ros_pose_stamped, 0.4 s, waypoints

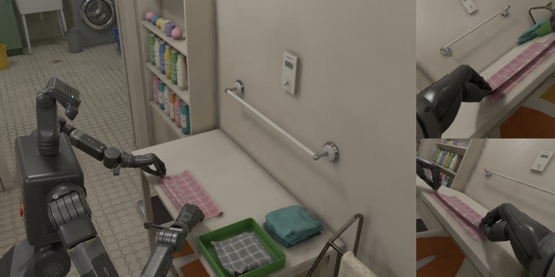R 475 -88 772, 42 52 -74, 64 41 65, 0, tips 18 51 120, 25 54 125, 4 53 126, -13 48 122, -27 50 110. L 476 224 770, 56 -28 -78, -73 27 -63, 0, tips 10 -45 124, 22 -48 125, 1 -53 128, -13 -46 122, -27 -49 109. Base. Camera 1 -1249 1841, 37 78 -50, 90 -44 -2
right_pose: {position: {x: 0.4747, y: -0.0877, z: 0.7715}, orientation: {x: 0.416, y: 0.835, z: 0.352, w: 0.077}}
right_gripper: {position: 0.0000}
right_thumb: {thumb_x: 0.0175, thumb_y: 0.0509, thumb_z: 0.1201}
right_index: {index_x: 0.0251, index_y: 0.0540, index_z: 0.1254}
right_middle: {middle_x: 0.0044, middle_y: 0.0534, middle_z: 0.1255}
right_ring: {ring_x: -0.0126, ring_y: 0.0481, ring_z: 0.1217}
right_little: {little_x: -0.0272, little_y: 0.0503, little_z: 0.1096}
left_pose: {position: {x: 0.4765, y: 0.2239, z: 0.7702}, orientation: {x: -0.527, y: 0.782, z: -0.291, w: 0.162}}
left_gripper: {position: 0.0000}
left_thumb: {thumb_x: 0.0098, thumb_y: -0.0449, thumb_z: 0.1236}
left_index: {index_x: 0.0217, index_y: -0.0476, index_z: 0.1248}
left_middle: {middle_x: 0.0013, middle_y: -0.0534, middle_z: 0.1281}
left_ring: {ring_x: -0.0128, ring_y: -0.0464, ring_z: 0.1218}
left_little: {little_x: -0.0272, little_y: -0.0492, little_z: 0.1088}
base: {forward: 0.0000, left: 0.0000, turn_left: 0.000}

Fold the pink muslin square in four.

right_pose: {position: {x: 0.4729, y: -0.0888, z: 0.7703}, orientation: {x: 0.416, y: 0.835, z: 0.351, w: 0.077}}
right_thumb: {thumb_x: 0.0187, thumb_y: 0.0681, thumb_z: 0.1104}
right_index: {index_x: 0.0196, index_y: 0.0388, index_z: 0.1183}
right_middle: {middle_x: 0.0049, middle_y: 0.0448, middle_z: 0.1211}
right_little: {little_x: -0.0271, little_y: 0.0503, little_z: 0.1096}
left_pose: {position: {x: 0.4753, y: 0.2253, z: 0.7683}, orientation: {x: -0.525, y: 0.781, z: -0.294, w: 0.166}}
left_thumb: {thumb_x: 0.0186, thumb_y: -0.0743, thumb_z: 0.1080}
left_index: {index_x: 0.0188, index_y: -0.0312, index_z: 0.1166}
left_middle: {middle_x: 0.0052, middle_y: -0.0391, middle_z: 0.1209}
left_little: {little_x: -0.0271, little_y: -0.0492, little_z: 0.1088}
base: {forward: 0.0000, left: 0.0001, turn_left: 0.000}
